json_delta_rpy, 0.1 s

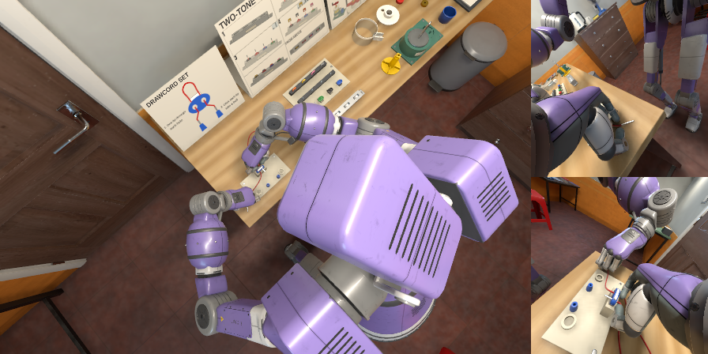R 417 1 42, -14 0 -99, 0 100 0, 5, tips 17 33 106, 18 62 108, 7 43 74, -10 40 66. L 355 124 3, 0 0 -100, 40 92 0, 6, tips 17 -32 106, 18 -62 108, 6 -43 74, -10 -40 66. Base. Camera 229 145 1038, 14 -13 -98, -68 -73 0

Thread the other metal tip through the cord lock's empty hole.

{"right": {"position": {"x": 1.3, "y": 0.0, "z": 6.4}, "rotation": {"roll": 0.1, "pitch": -2.1, "yaw": -0.3}}, "left": {"grip": 0.07}}
